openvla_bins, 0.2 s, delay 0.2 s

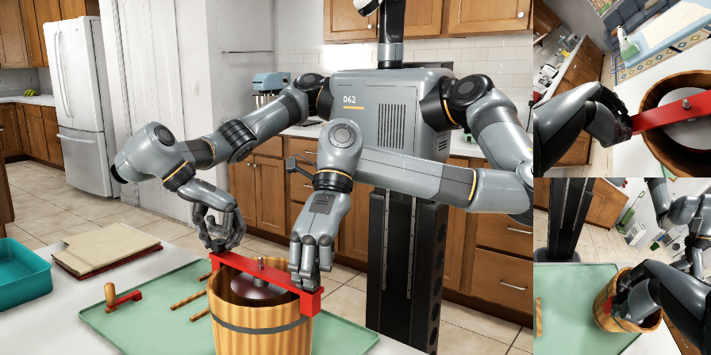R -92 123 858, 4 96 26, 100 -3 -3, 23, tips 19 27 124, 25 65 124, 6 67 124, -13 40 61. L 70 157 711, 3 96 28, 43 -26 87, 24, tips 16 -27 123, 25 -67 124, 6 -66 124, -13 -40 61. Camera 576, -3 -96 -26

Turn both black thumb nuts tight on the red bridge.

128 127 128 130 213 152 21 128 128 128 128 128 128 128 128 128 128 129 127 128 128 128 130 213 153 22 128 128 128 128 128 128 128 128 128 128 127 127
